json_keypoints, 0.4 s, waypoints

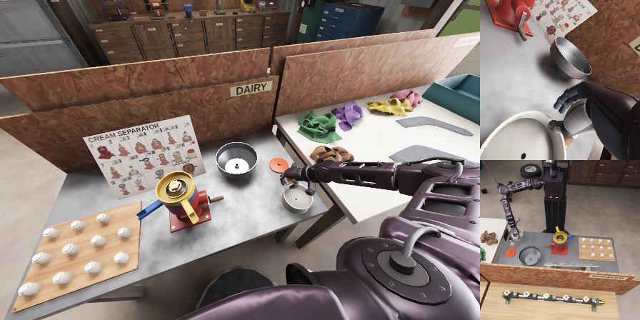R 409 -339 74, 0 0 -100, 86 51 0, 20, tips 12 23 104, 20 56 105, 5 56 105, -8 34 56, -18 33 50. Base. Head -18 50. Camera 123 -27 684, 61 -20 -77, -31 -95 0
{"arm": {"points": [409.2, -339.0, 194.0, 391.6, -349.0, 74.0, 426.3, -328.6, 74.0], "thumb": [12.2, 22.9, 104.5], "index": [19.7, 55.7, 104.8], "middle": [5.2, 55.8, 104.9], "ring": [-8.1, 34.0, 55.7], "little": [-17.8, 32.8, 50.0]}, "base": [0.0, 0.0, 0.000], "head": [-0.313, 0.873]}

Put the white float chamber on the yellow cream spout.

{"arm": {"points": [410.9, -339.3, 159.6, 394.0, -349.5, 39.5, 428.7, -329.1, 39.6], "thumb": [12.4, 22.8, 104.4], "index": [19.7, 55.8, 104.8], "middle": [5.2, 55.9, 104.8], "little": [-17.7, 32.8, 50.1]}, "base": [0.0, 0.1, 0.000]}
